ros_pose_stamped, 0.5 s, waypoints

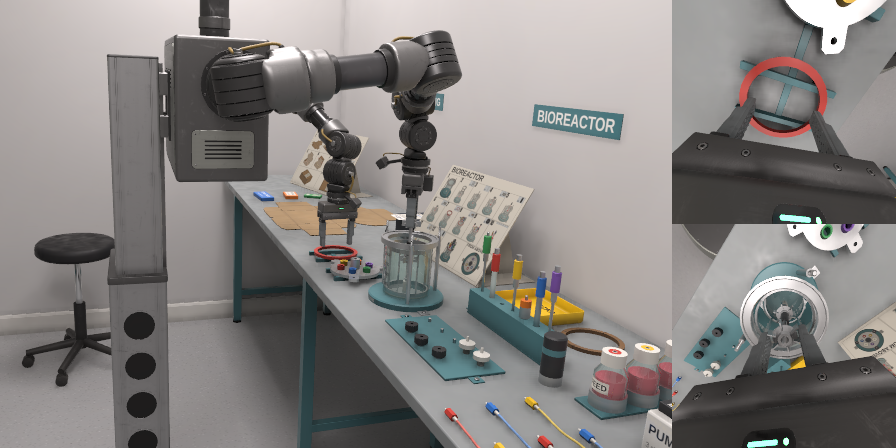R 520 -12 201, 0 0 -100, 50 87 0, 38. L 449 351 51, 0 0 -100, -99 -10 0, 76. Base. Camera -116 -1385 552, 30 92 -24, 95 -30 5
right_pose: {position: {x: 0.5196, y: -0.0122, z: 0.2014}, orientation: {x: 0.260, y: 0.966, z: -0.001, w: 0.000}}
right_gripper: {position: 0.0382}
left_pose: {position: {x: 0.4485, y: 0.3512, z: 0.0508}, orientation: {x: 0.743, y: -0.670, z: 0.000, w: 0.001}}
left_gripper: {position: 0.0760}
base: {forward: 0.0000, left: 0.0000, turn_left: 0.000}

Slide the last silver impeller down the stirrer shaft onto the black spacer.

right_pose: {position: {x: 0.5191, y: -0.0132, z: 0.1421}, orientation: {x: 0.259, y: 0.966, z: -0.002, w: -0.001}}
right_gripper: {position: 0.0288}
left_pose: {position: {x: 0.4498, y: 0.3509, z: 0.0497}, orientation: {x: 0.743, y: -0.669, z: 0.001, w: 0.000}}
base: {forward: 0.0001, left: 0.0000, turn_left: 0.000}
